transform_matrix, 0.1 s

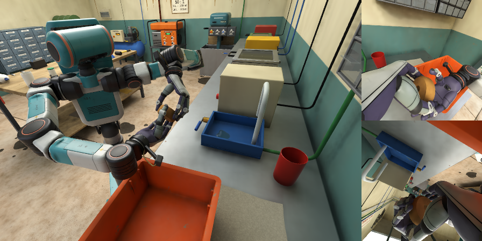R 477 256 284, -45 69 57, -52 31 -79, 93, tips 15 -7 122, 21 101 120, 4 102 123, -12 103 120, -28 100 100. L 474 254 294, 28 -65 -70, -85 -51 14, 62, tips 16 -8 123, 21 -85 123, 4 -86 123, -13 -80 119, -27 -81 107. Camera 958 122 596, -78 28 -56, 37 93 -4
right matrix: 0.723 -0.525 -0.449 0.477 0.654 0.312 0.689 0.256 -0.221 -0.792 0.569 0.284; gripper: 0.093; thumb: 0.015 -0.007 0.122; index: 0.021 0.101 0.120; middle: 0.004 0.102 0.123; ring: -0.012 0.103 0.120; little: -0.028 0.100 0.100
left matrix: 0.453 -0.846 0.280 0.474 -0.557 -0.514 -0.652 0.254 0.696 0.139 -0.704 0.294; gripper: 0.062; thumb: 0.016 -0.008 0.123; index: 0.021 -0.085 0.123; middle: 0.004 -0.086 0.123; ring: -0.013 -0.080 0.119; little: -0.027 -0.081 0.107

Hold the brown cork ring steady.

right matrix: 0.722 -0.526 -0.450 0.478 0.655 0.311 0.688 0.257 -0.222 -0.792 0.569 0.284; little: -0.028 0.099 0.099
left matrix: 0.454 -0.845 0.281 0.473 -0.556 -0.515 -0.652 0.255 0.696 0.140 -0.704 0.294; gripper: 0.048; thumb: 0.015 -0.031 0.119; index: 0.020 -0.071 0.123; middle: 0.004 -0.077 0.122; ring: -0.012 -0.078 0.119
